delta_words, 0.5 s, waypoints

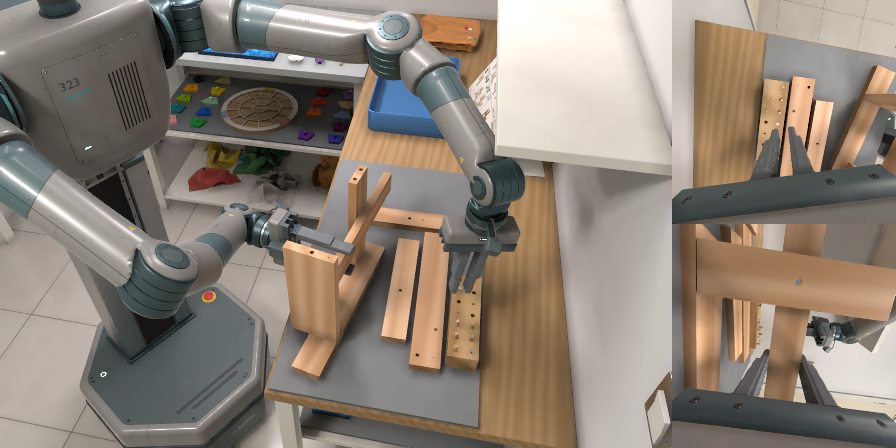R 15 868 768, 91 -1 -41, -1 -100 0, 50. L 234 876 706, -9 100 -2, -99 -9 -8, 17. Base. Camera 1818, -1 71 71, 100 1 0

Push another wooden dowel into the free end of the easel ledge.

R up 1 away 1 tipaway 0 close 10 L right 2 down 49 near 28 cw 16 tipright 5 B500500500
